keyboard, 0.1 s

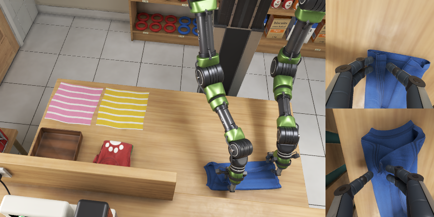R 353 1311 481, 0 100 6, 3 -6 100, 28, tips 0 -23 146, 12 21 147, -12 22 147. L 573 1322 568, -2 99 15, 12 15 -98, 28, tips 0 23 146, 12 -22 147, -12 -22 147. Base. Camera 1356, 3 83 56, 100 -4 0

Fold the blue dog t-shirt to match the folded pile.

R> z2 L> z2
